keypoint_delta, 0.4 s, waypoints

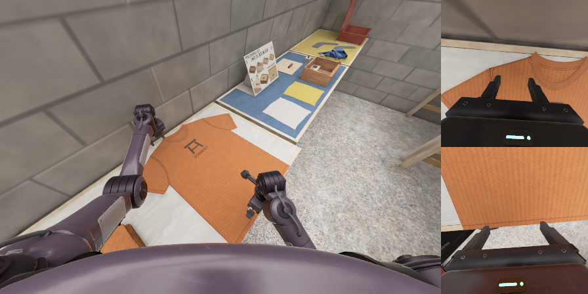R 149 620 184, 0 100 0, 65 0 76, 110. L -349 621 529, -10 99 9, 65 0 76, 59. Base. Head 0 52. Camera 704, 0 79 61, 100 0 0

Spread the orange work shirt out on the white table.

R473531466523499531472500469 L501530500499500500499500500 B500500500 E499500
